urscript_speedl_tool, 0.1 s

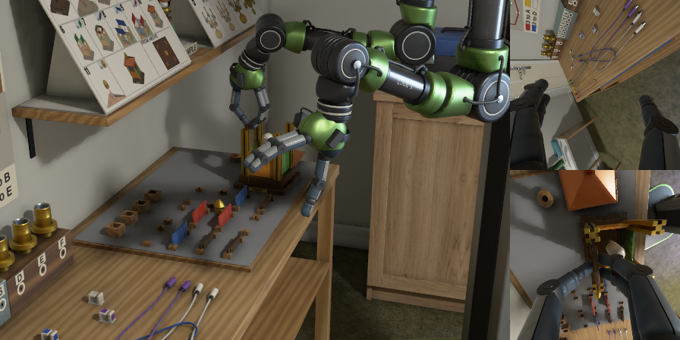R -13 618 1876, 8 100 -4, 92 -9 -38, 4, tips 0 -10 145, 12 11 147, -12 11 146. L 42 518 1224, -64 71 -31, 64 71 31, 126, tips 0 75 145, 12 -74 147, -12 -74 147. Base. Camera 790, 0 37 93, 100 0 0

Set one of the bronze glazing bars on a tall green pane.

speedl(in_tool([-0.008, -0.016, 0.079, -0.60, -0.01, 0.00]), a=5) # right
rq_move(255) # right
set_thumb([0.000, 0.000, 0.000]) # right
set_index([0.000, 0.000, 0.000]) # right
set_middle([0.000, 0.000, 0.000]) # right
speedl(in_tool([0.000, 0.000, 0.000, 0.00, 0.00, 0.00]), a=5) # left
rq_move(0) # left
set_thumb([0.000, 0.000, 0.000]) # left
set_index([0.000, 0.000, 0.000]) # left
set_middle([0.000, 0.000, 0.000]) # left
set_base([0.000, 0.000, 0.00])
